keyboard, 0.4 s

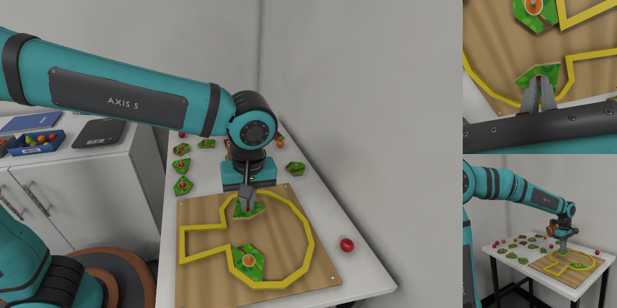R 22 418 355, -1 100 1, -99 -1 -12, 6. Base. Camera 483, -2 60 80, 100 4 0

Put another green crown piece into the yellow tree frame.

> d39 f5 s82 x6
